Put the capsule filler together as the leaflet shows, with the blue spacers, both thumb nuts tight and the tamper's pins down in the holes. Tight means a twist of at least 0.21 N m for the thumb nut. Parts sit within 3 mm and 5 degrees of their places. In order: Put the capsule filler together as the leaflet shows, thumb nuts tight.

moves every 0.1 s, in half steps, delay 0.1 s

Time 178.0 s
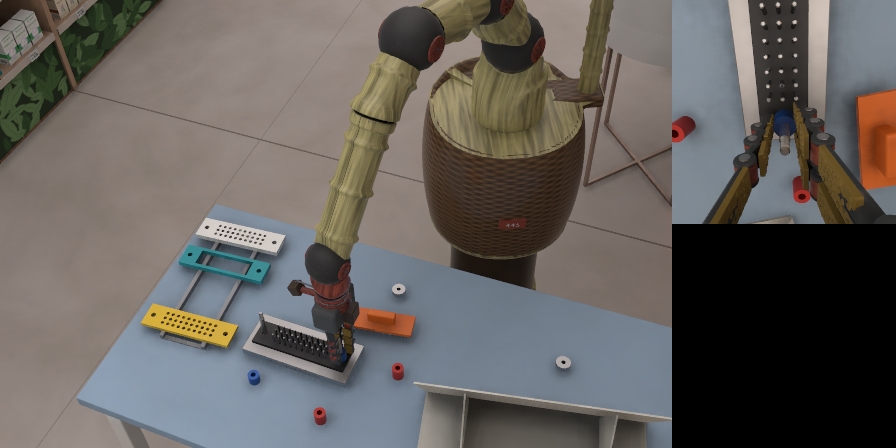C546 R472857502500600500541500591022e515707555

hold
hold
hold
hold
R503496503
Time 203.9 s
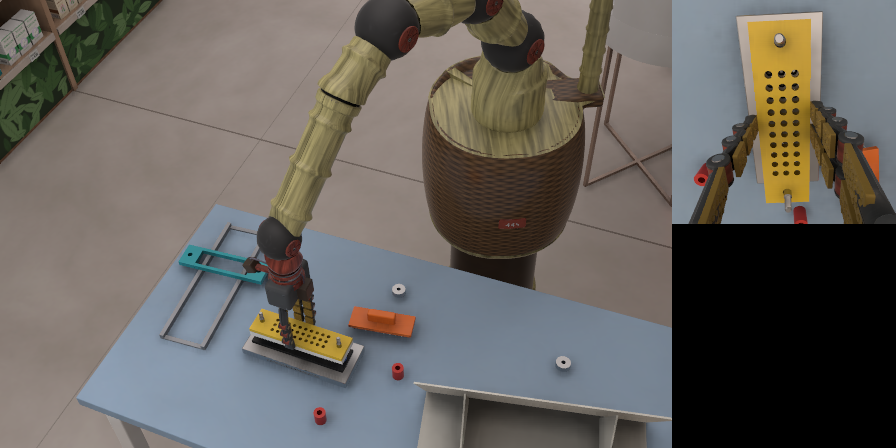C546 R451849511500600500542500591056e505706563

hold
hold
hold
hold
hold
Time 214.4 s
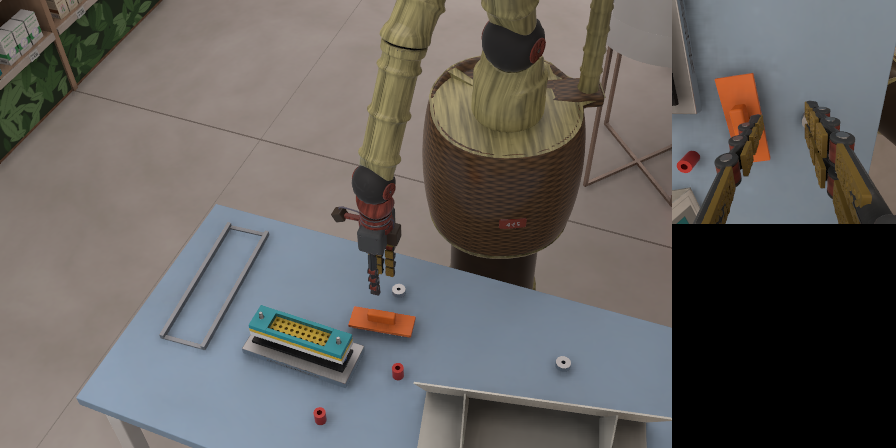C546 R496847542500600499536501593046e527684577

R545542529501498499500
R522538515
R510522507
hold
hold
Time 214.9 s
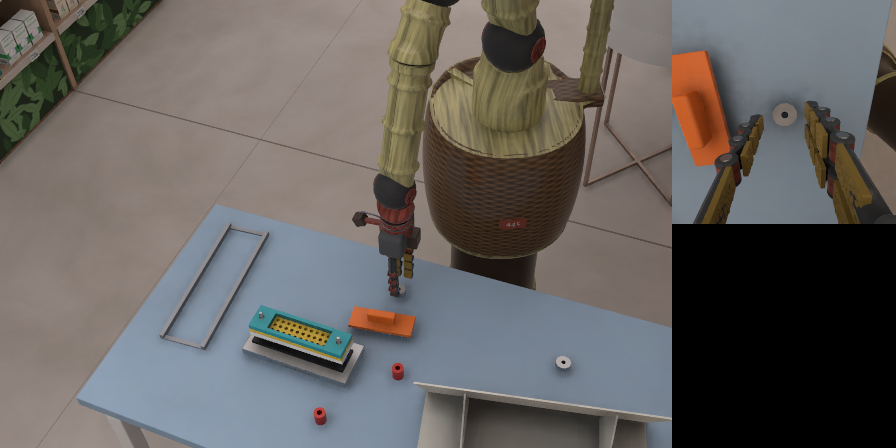C546 R504857547500600500535500594046e527689574

hold
hold
R500512503
R500528503
R500530503
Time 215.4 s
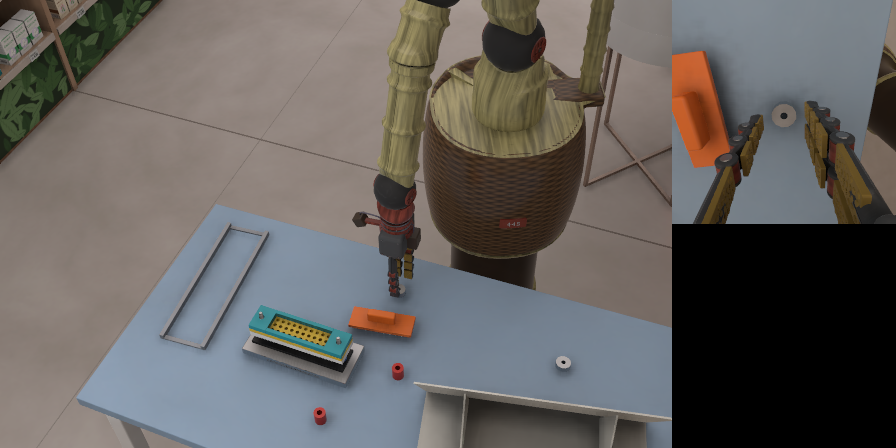C546 R504859547500600500535500594046e527690574

R501522501500500500476
R503512503
R503506503
hold
hold
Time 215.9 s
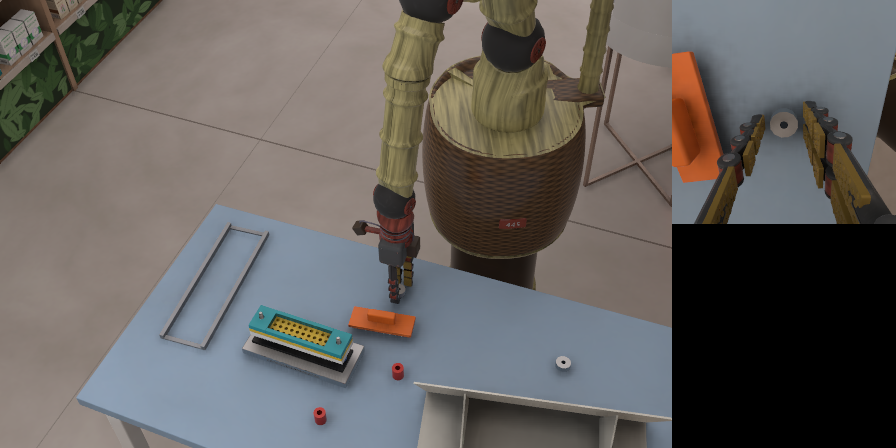C546 R504864547500600500535500594039e524695571

hold
hold
R493472498499496501500
R480448494499492501493
R456436484500482500504
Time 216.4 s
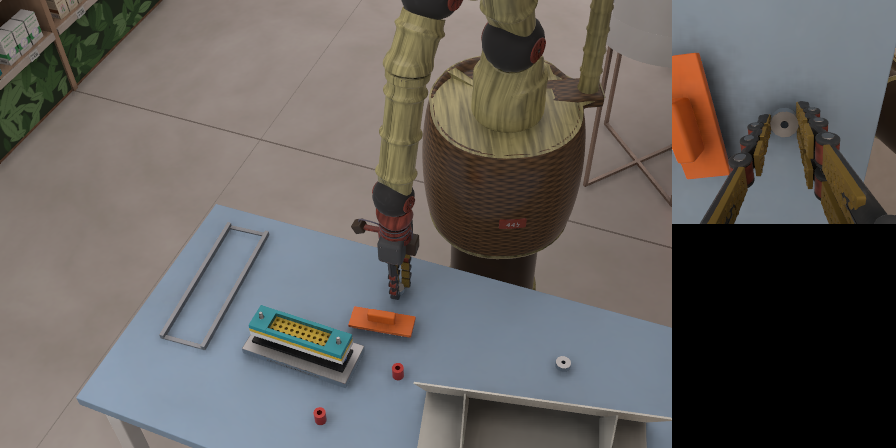C546 R502861546499600500533501594028e525693572

R433440476501472499500
R413450467501468499500
R403458463500468500500
R400462463499468501500
R400460463499470501500
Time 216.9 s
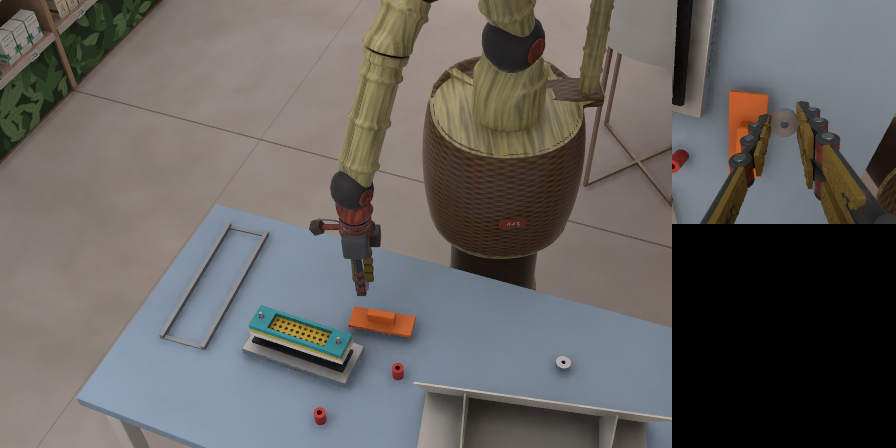C546 R482848538501600500508500600028e521688576

R402460464499470501500
R402460464500470503500
R402462464500470503500
R402462464499470501500
R405464464499466501500
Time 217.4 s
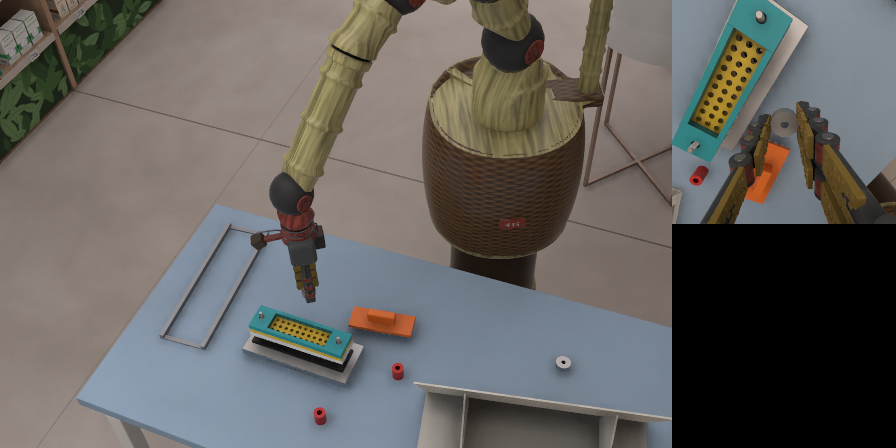C546 R452837527501600500477500597028e509693575

R409466466499466501500
R426474475499476501500
R447482482499488501500
R475490491
hold
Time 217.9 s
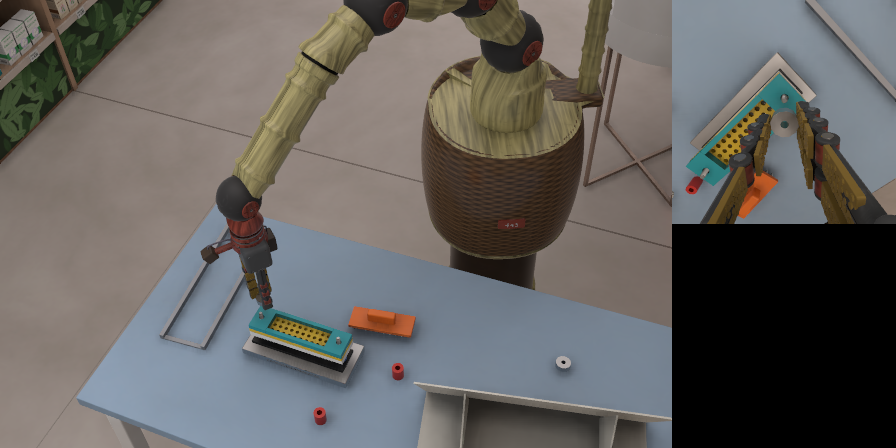C546 R434832521501600500459500591028e502699572

hold
hold
R494508500
R486520497
R489526497
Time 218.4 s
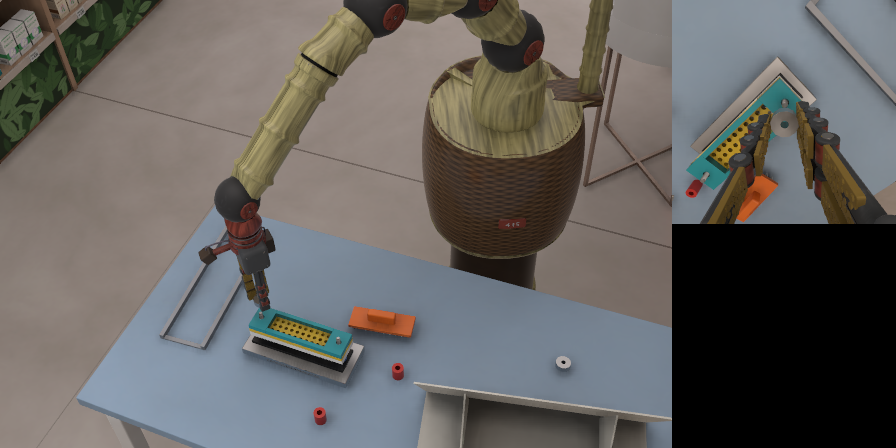C546 R433833520501600500459500591028e501700572

R496520499
R503516503
R507512504
R506512503
R503512503
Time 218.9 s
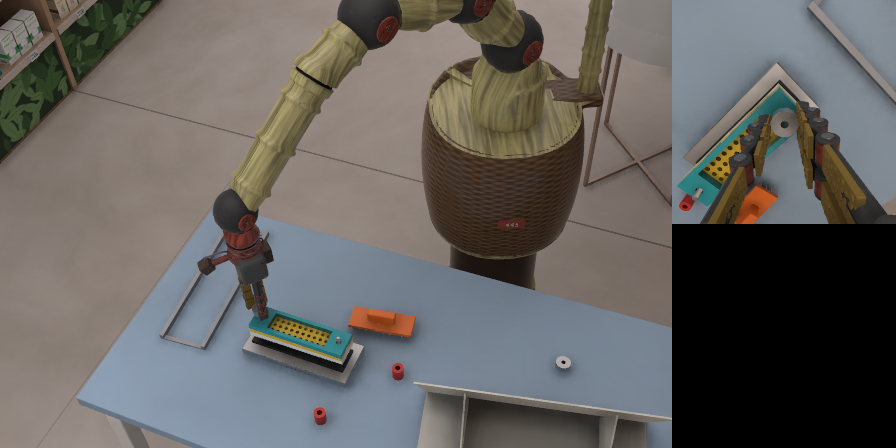C546 R432840520500600500459500591028e498705570

R501512501
R501508501
R501502501
hold
hold
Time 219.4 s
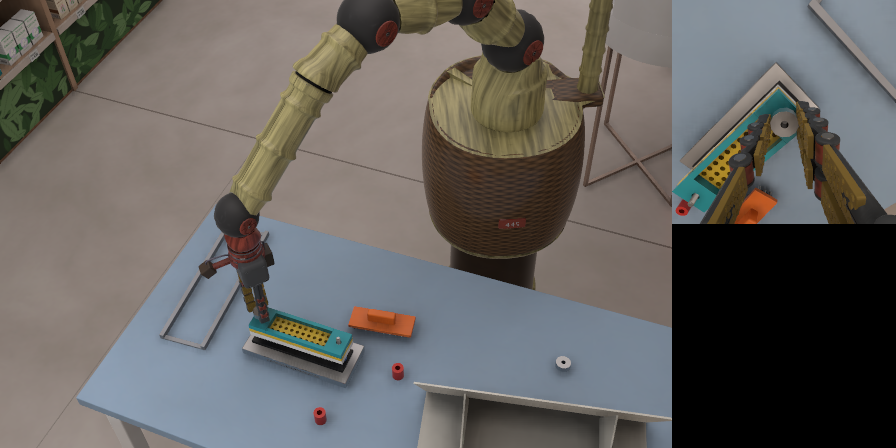C546 R432842520500600500459500591028e498706570

R501502501501546501500
R501502501501592501500
R501502501499612501500
R503502503499614501500
R503502503501614501500
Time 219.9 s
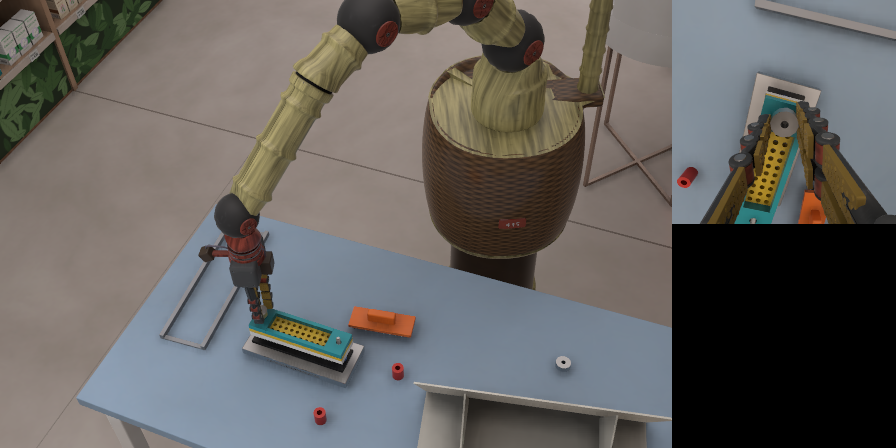C546 R432842520500600500532500595028e498707570

R503502503500614500500
R503502503500614500500
R503502503500614500500
R504502504501614501500
R504502504501614501500
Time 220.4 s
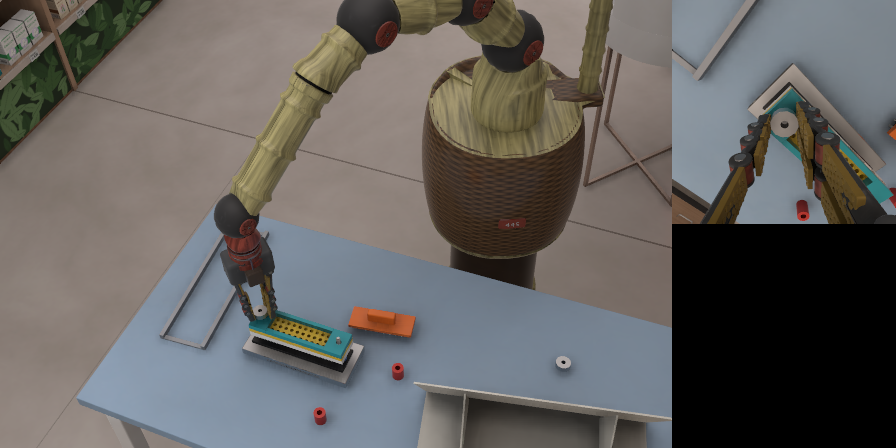C546 R432842520500600500595500531028e498707570

R504502504500614500500
R506502503499614501500
R506502503500614500500
R506502503500614500500
R506502503500614500500
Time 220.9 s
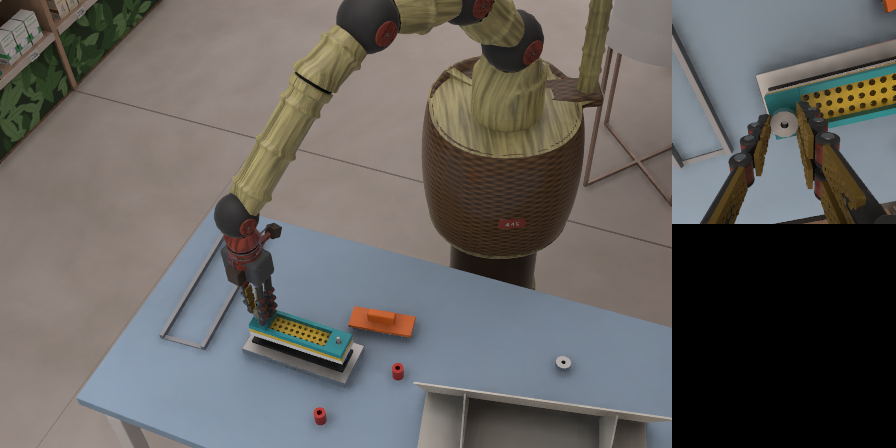C546 R432842520500600500574500433028e498707570

R506502503500614500500
R507502502500614500500
R506502500500614500500
R506502500500614500500
R506502500500614500500
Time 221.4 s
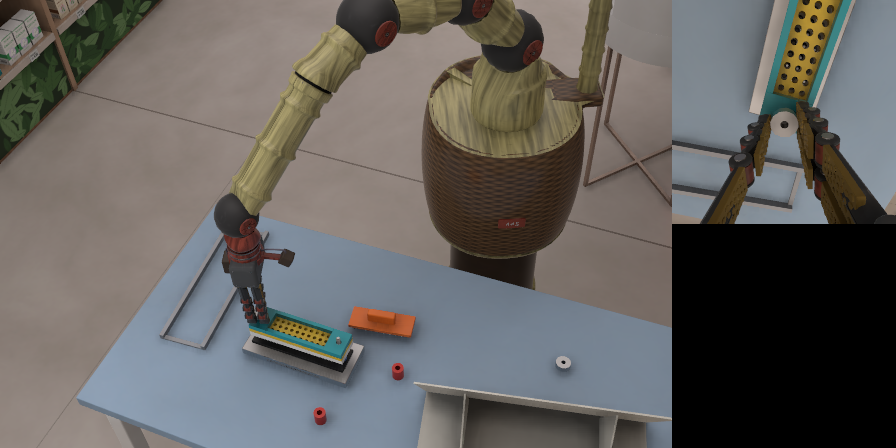C546 R432842520500600500480500402028e498707570

R506502500500614500500
R506502500500614500500
R504502499500614500500
R504502499500614500500
R504502499500614500500
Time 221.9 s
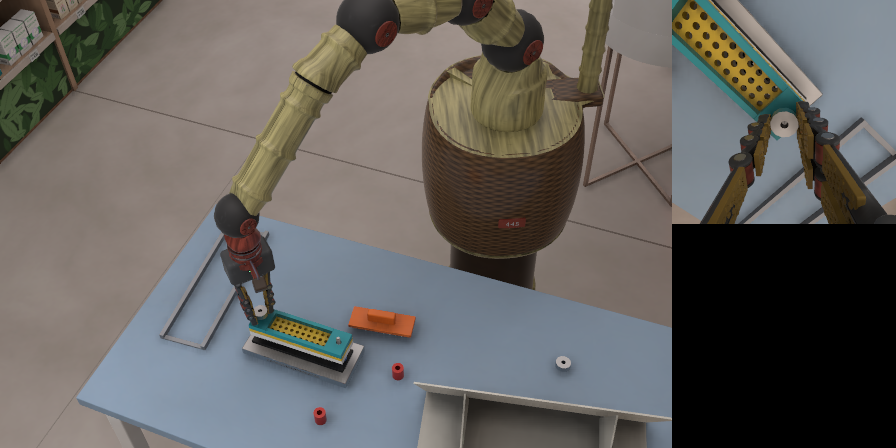C546 R432842520500600500402500478028e498707569

R503502500499614501500
R503502500500614503500
R503502500500606500514
R503502500500568500500
hold
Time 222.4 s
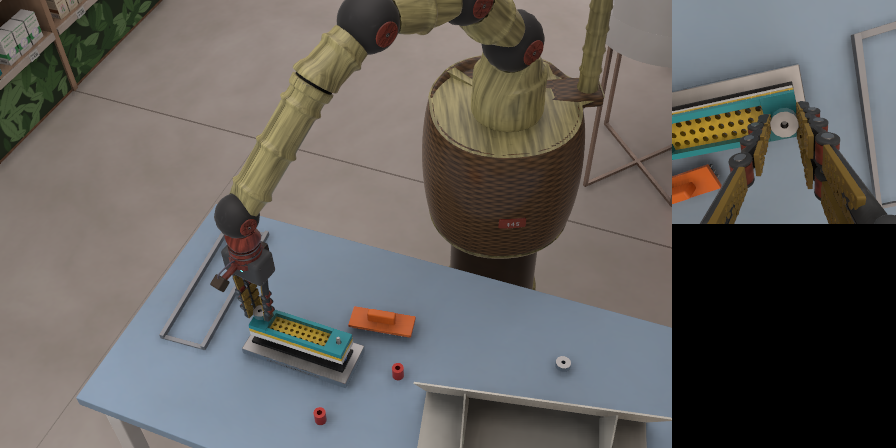C546 R432842520500600500423500564028e497707569

hold
hold
hold
R504494504500494500500
R503494503500454500500
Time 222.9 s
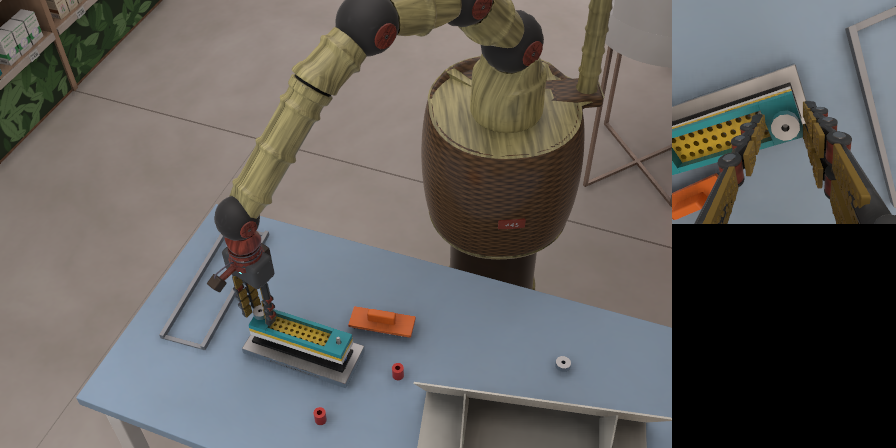C546 R432843520500600500423500564042e498707569

R501496501499412499500
R501496501499392499500
R503496503500388500500
R503494503500386500500
R503494503499386499500
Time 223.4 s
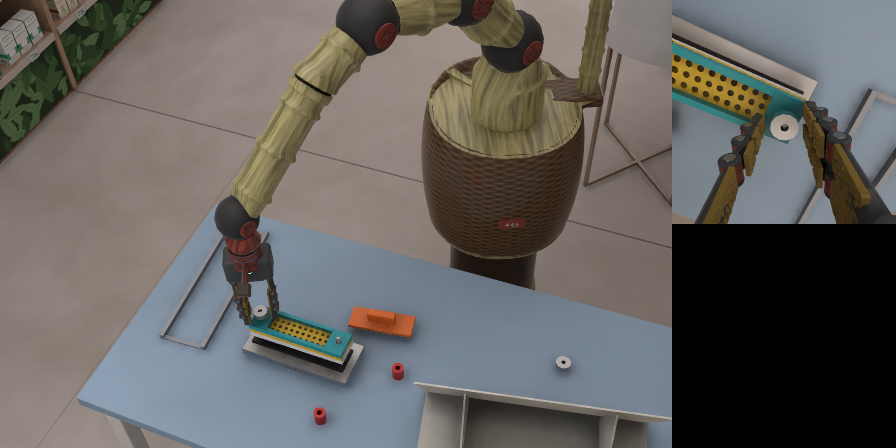C546 R432843520500600501403500475042e498707569

R503494503499388499500
R501496504499388499500
R501496501500388500500
R501496501500388500500
R503494503499386499500
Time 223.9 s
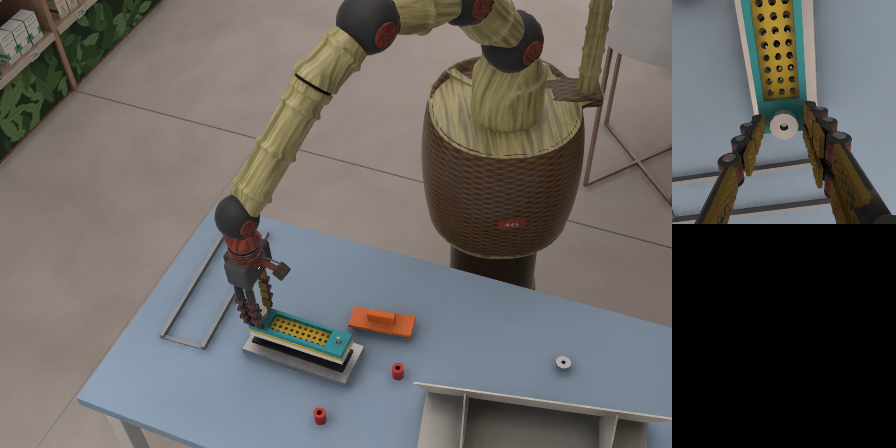C546 R432843520500600500463500407042e498707569

R503496503499386499500
R503496503500388500500
R503496503500388500500
R501494501500388500500
R501494501499388499500
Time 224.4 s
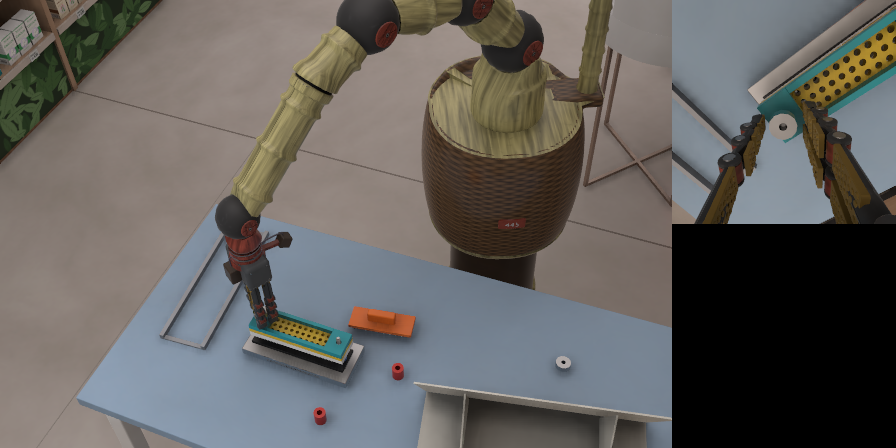C546 R432842520500600500570500428042e498706569

R501496501499386499500
R503496503500386500500
R503496503500388500500
R503494503500388500500
R503494503499388499500
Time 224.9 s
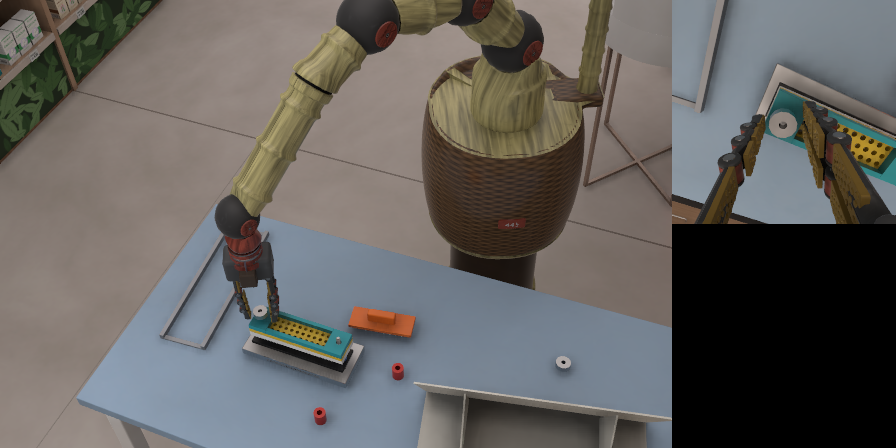C546 R432842520500600500597500525042e498706569

R501496501499388499500
R501496501500388500500
R501496501500386500500
R503494503499386499500
R503496503499388499500
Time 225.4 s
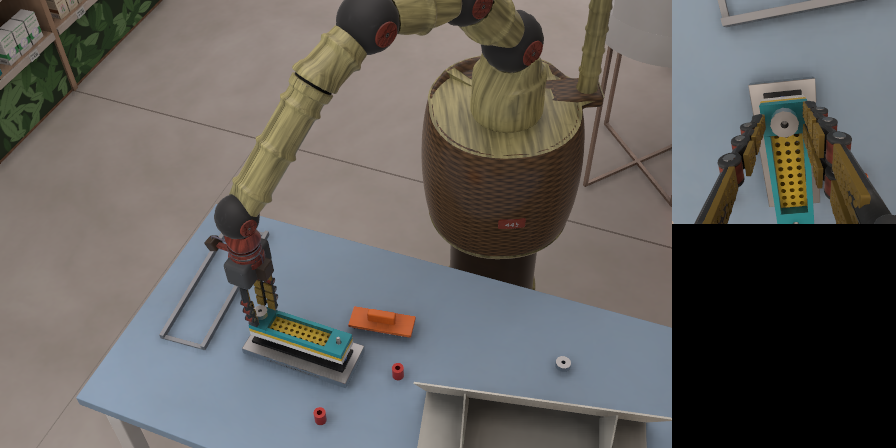C546 R432842520500600501537499593042e498706569

R503496503497388500500
R503496503499394501480
R503496503500434500500
R503496500500476500500
R501498501
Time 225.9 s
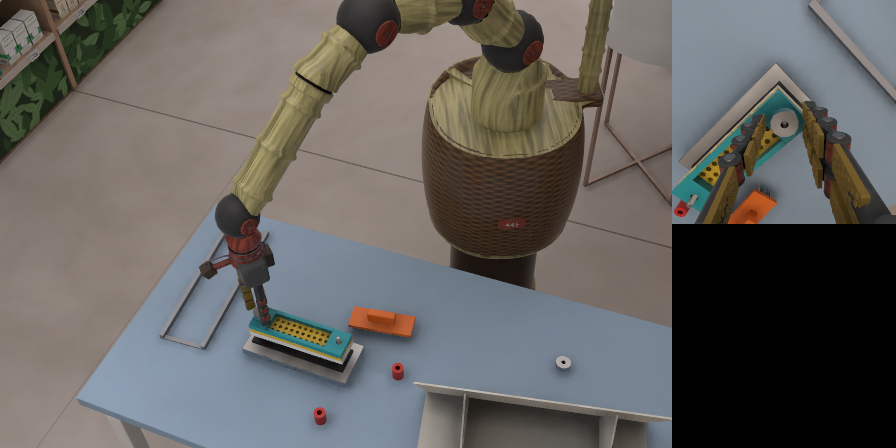C546 R432842520500600500458500591039e498706570

hold
hold
hold
R504496501500500500493
R504496501500526500500
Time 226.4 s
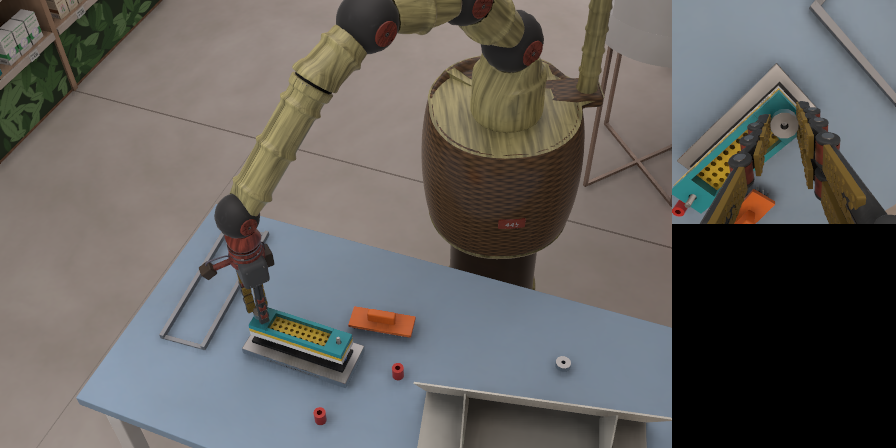C546 R432842520500600500457500590028e498706570

R504496501500570500500
R504496501500602500500
R504496501500612500504
R504496501500614500500
R504496501500614500500
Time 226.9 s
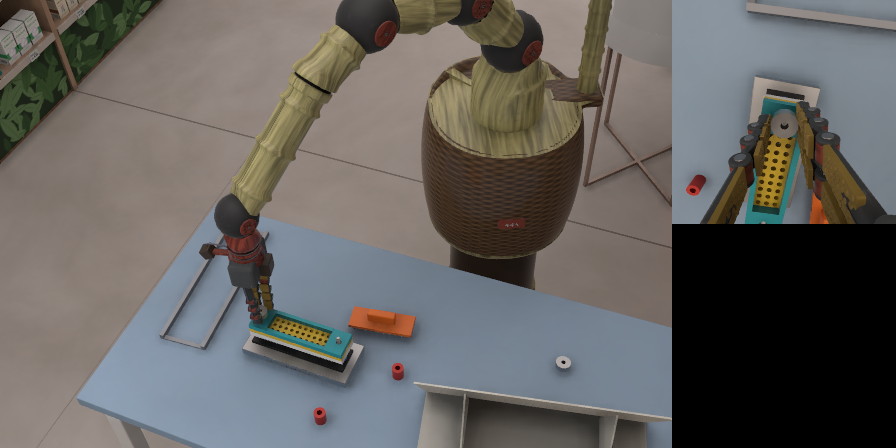C546 R432842520500600500530500595028e498706570

R504496501501614501500
R504496501501614501500
R504496501500614500500
R504496501499614499500
R504496501500616500500
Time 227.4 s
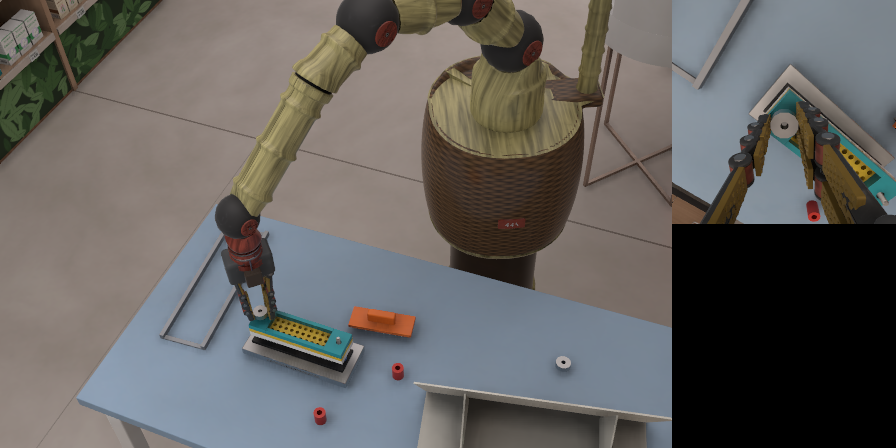C546 R432842520500600500598500522028e498706569

R504496501500616500500
R504496501500614500500
R504496501499614501500
R504496501499614501500
R504496501500614500500
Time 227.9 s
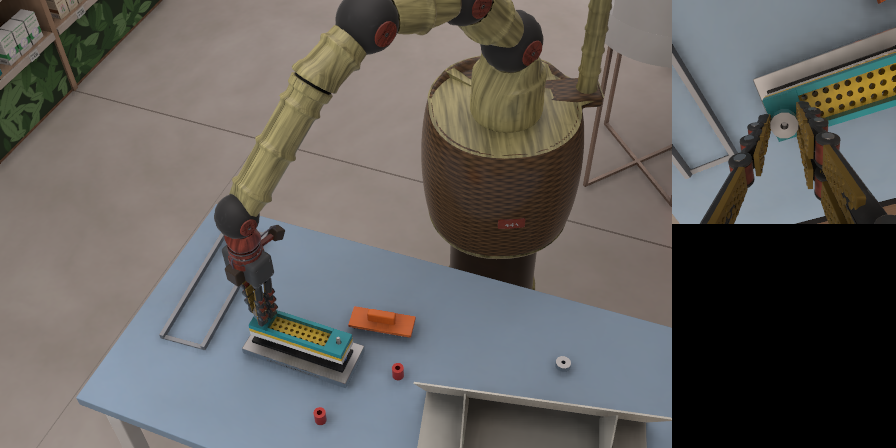C546 R432842520500600500568500426028e498706569

R503496500500614500500
R503496500500614500500
R503496500500614503500
R503496500500616503500
R503496500500614500500
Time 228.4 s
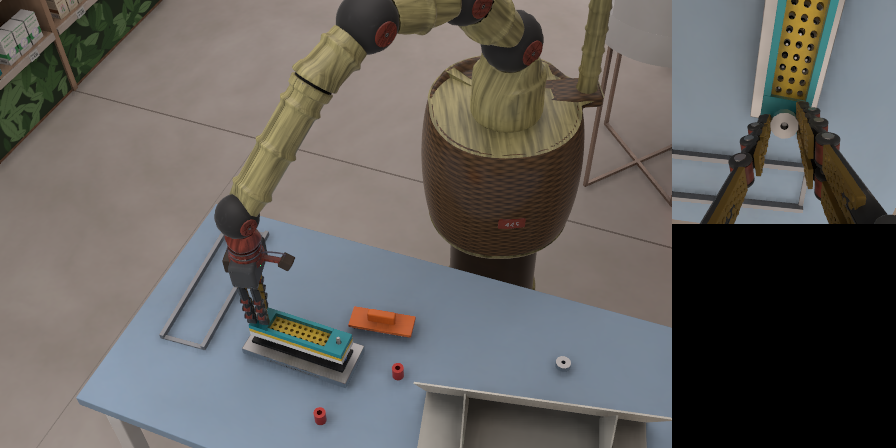C546 R432842520500600500460500408028e498706569

R503496500500614500500
R501496501500614500500
R503496503499614501500
R503496503500614503500
R503496503501614501500
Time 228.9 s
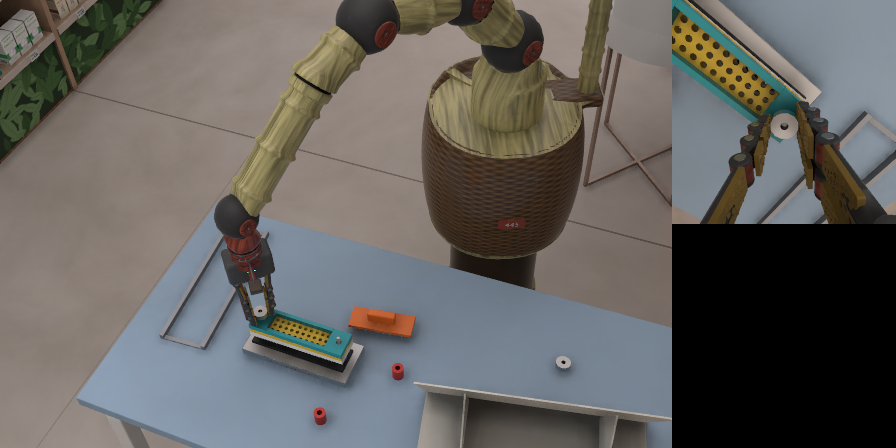C546 R432842520500600500402500479028e498706570

R503496503500612500500
R503496503500612500500
R503496503501588501514
R504496504501544501500
R506496503500512500500
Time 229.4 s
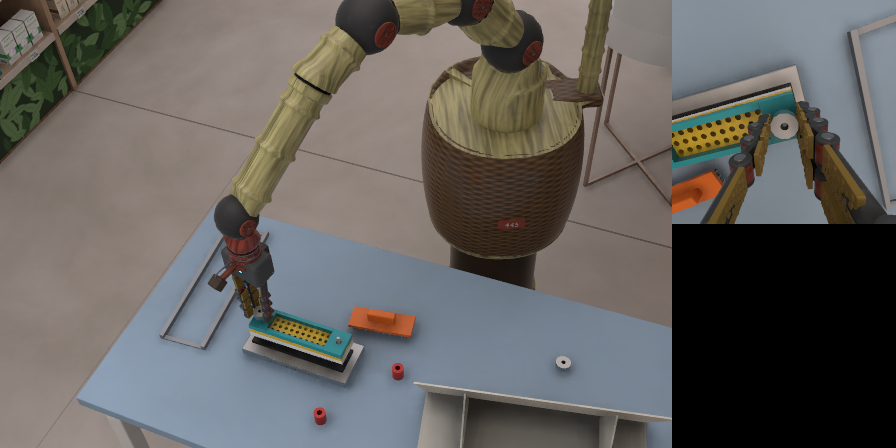C546 R432843520500600500423500564028e498707570

hold
hold
hold
hold
hold
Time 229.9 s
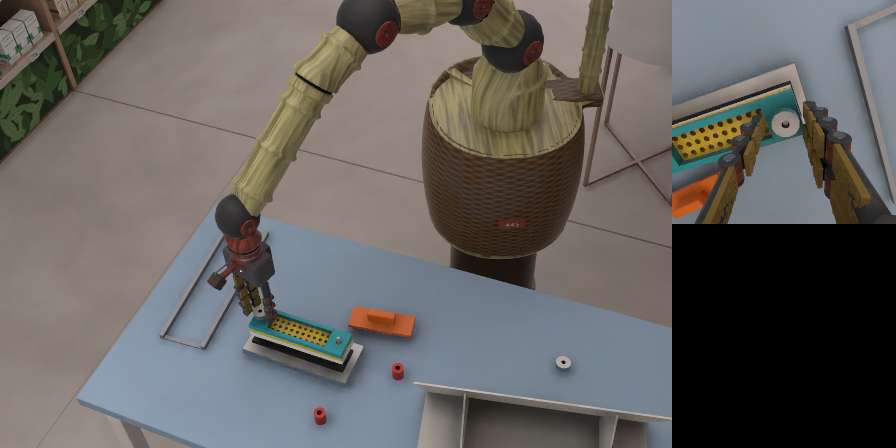C546 R432842520500600500424500565042e498706570

R500496503500474500500
R500496503500430500500
R503496503500400500500
R504496501499388499500
R503496503499386499500
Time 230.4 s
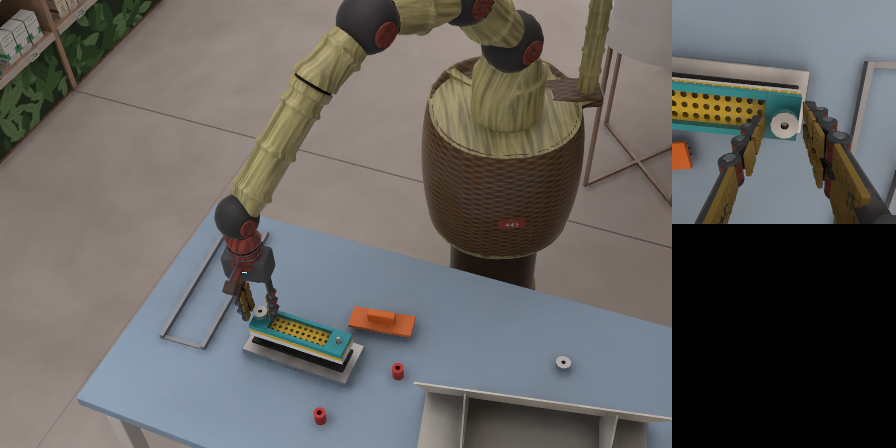C546 R432843520500600500400500506042e498707569

R500496503499388499500
R501496501500388500500
R503496503500388500500
R503496503499388499500
R503494503499386499500
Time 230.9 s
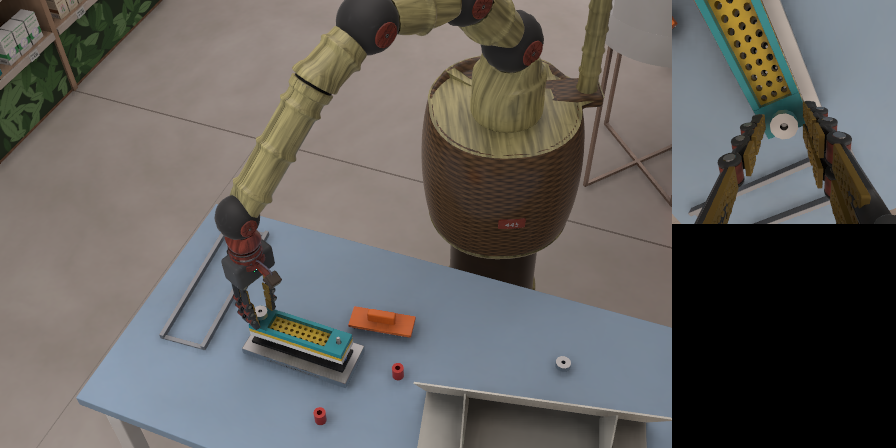C546 R432843520500600500436500423042e498707569

R501494501500386500500
R503496503500388500500
R503496503499388499500
R503496503499388499500
R501496501500388500500
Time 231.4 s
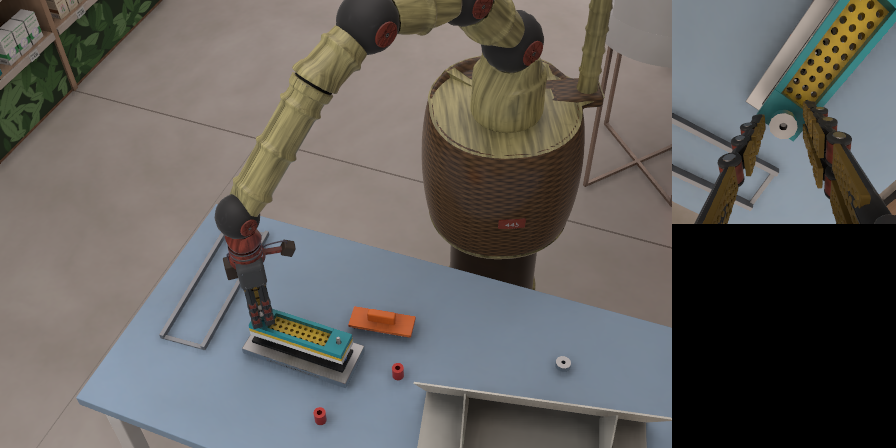C546 R432842520500600500535500406042e498706569

R501496501500388500500
R501496501500386500500
R503496503499386499500
R503496503499388499500
R503496503500388500500
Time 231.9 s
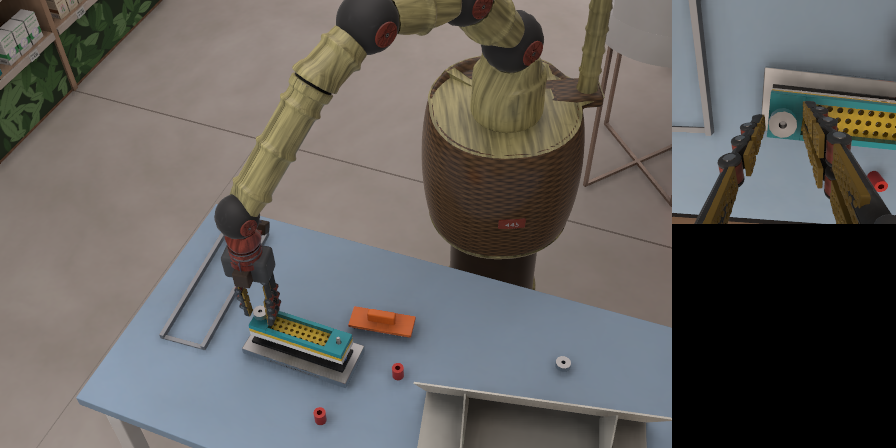C546 R432842520500600500600500493042e498706570

R503496503500388500500
R503496503500388500500
R501494501499388499500
R501494501499386499500
R501496501499386499500
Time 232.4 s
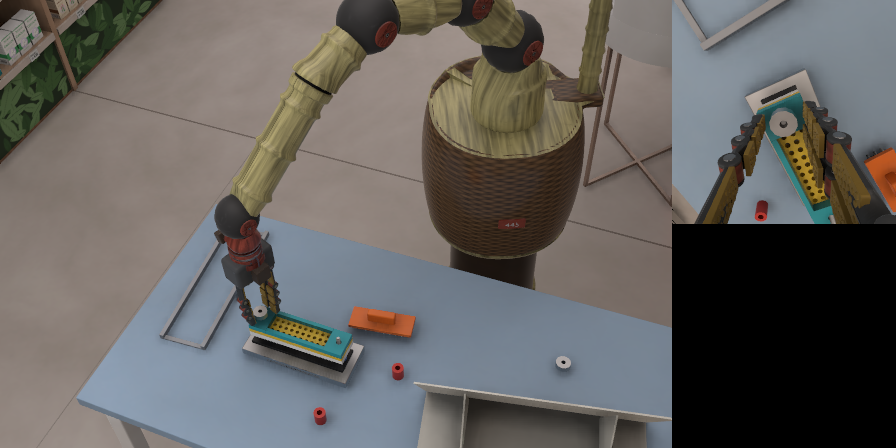C546 R432842520500600500556500583042e498706569

R503498503500388500500
R503496503499388501500
R503496503497388500500
R503496503499412499480
R503496503500456500500
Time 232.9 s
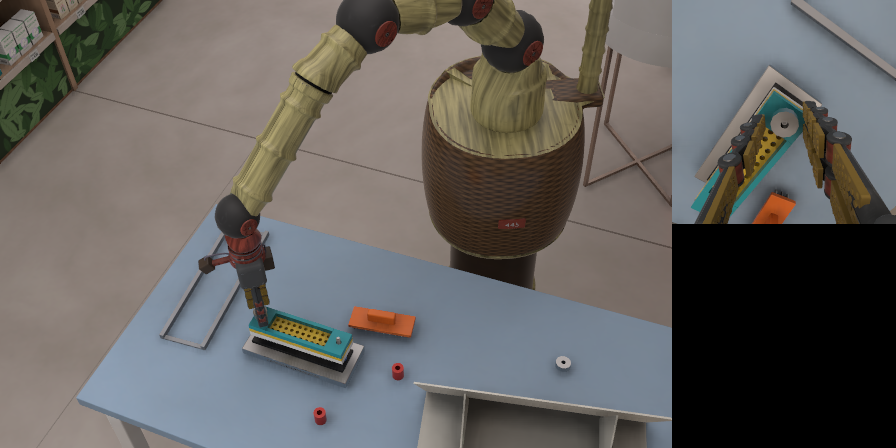C546 R432842520500600500468500595042e498706570

R501498501
hold
hold
hold
R503494503500546500500
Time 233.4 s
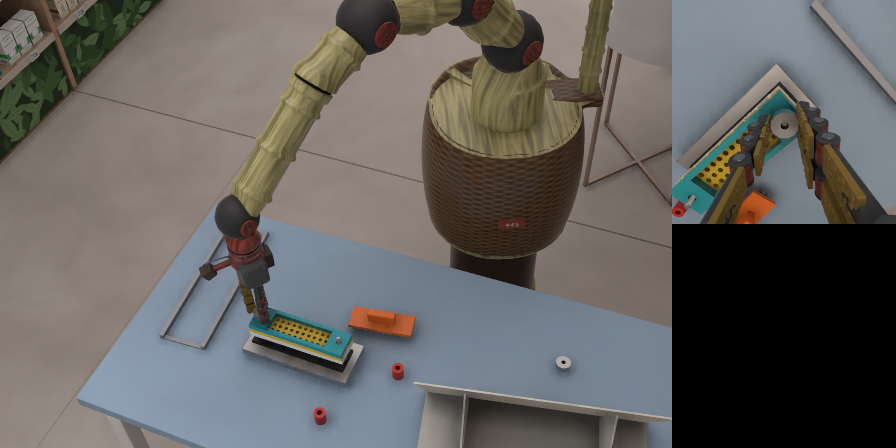C546 R432843520500600500457500591028e498707569

R503494503500594500493
R503494503500612500500
R503494503501612501504
R503494503501614501500
R503494503501614501500
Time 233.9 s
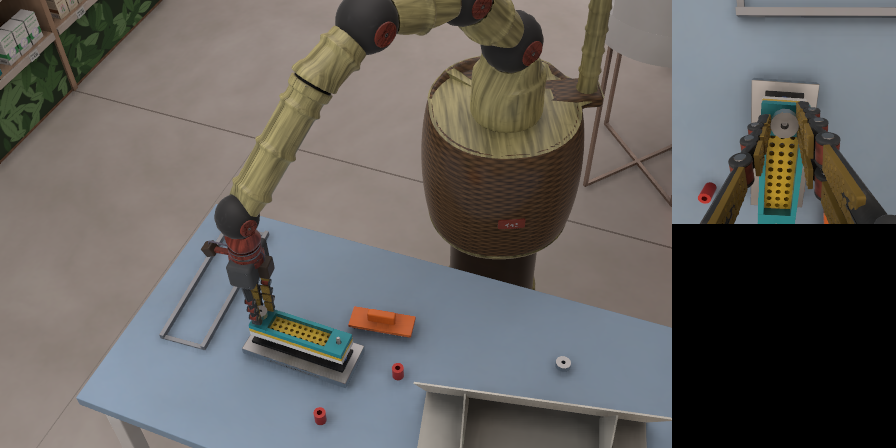C546 R432843520500600500540500591028e498706570

R504494501500612500500
R504494501500612500500
R506494503500614500500
R506494503500614500500
R506494503500612500500
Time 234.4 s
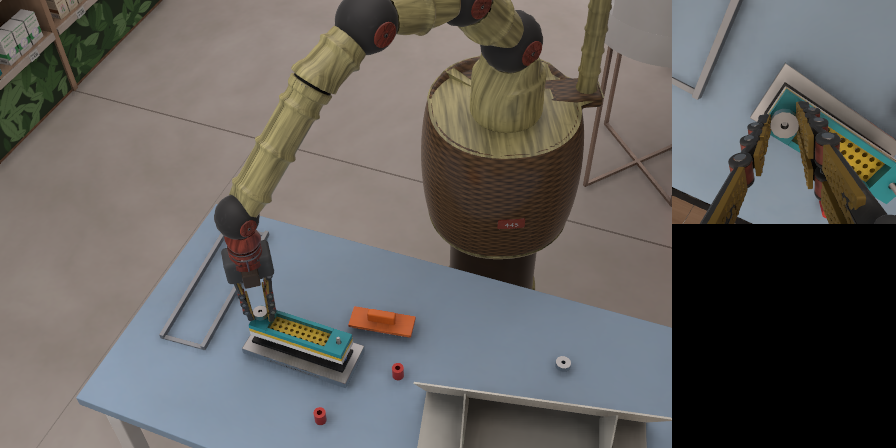C546 R432843520500600500599500510028e498706569

R506494503501612501500
R504494501501614501500
R504496501500614500500
R504496501500612500500
R506496500500612500500
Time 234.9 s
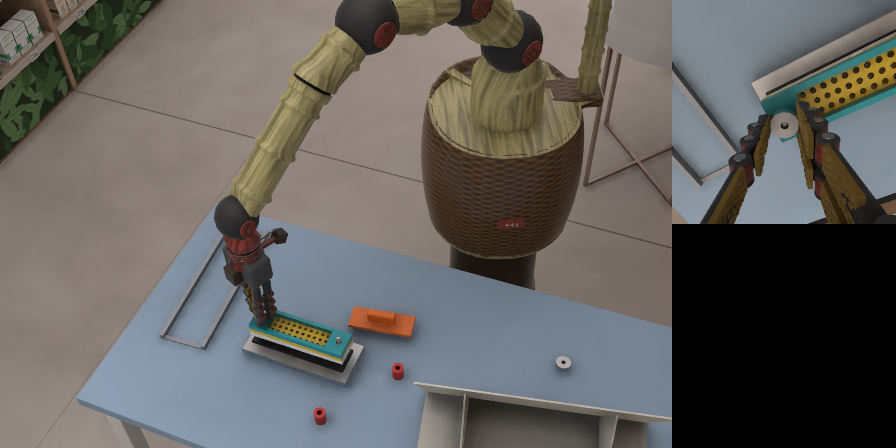C546 R432843520500600500559500419028e498707569

R506496500500612500500
R506496500501614501500
R506496500501614501500
R506496500500612500500
R503496500499612501500
